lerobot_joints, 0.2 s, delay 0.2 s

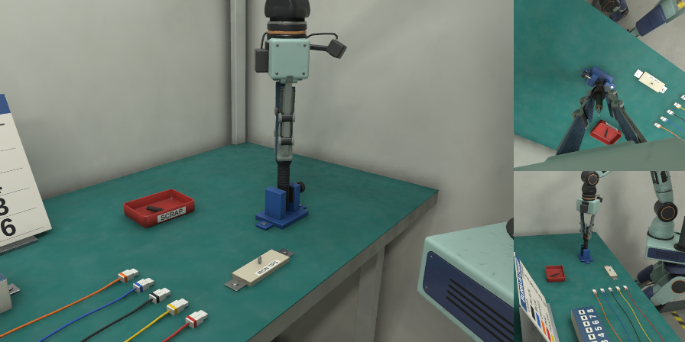R joints -13 16 20 110 -7 55 -39, 407 219 139, 0 0 -100, -97 25 0, 24. Torso joints 278. Camera -281 518 361, 88 -32 -34, -34 -94 1
{"j1.pos": -13.1, "j2.pos": 16.1, "j3.pos": 20.0, "j4.pos": 109.6, "j5.pos": -7.0, "j6.pos": 55.3, "j7.pos": -39.0, "grip.pos": 17, "t1.pos": 278.0}

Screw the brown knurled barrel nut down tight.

{"j1.pos": -20.2, "j2.pos": 15.3, "j3.pos": 11.9, "j4.pos": 110.0, "j5.pos": -4.2, "j6.pos": 55.0, "j7.pos": 10.8, "grip.pos": 0, "t1.pos": 278.1}
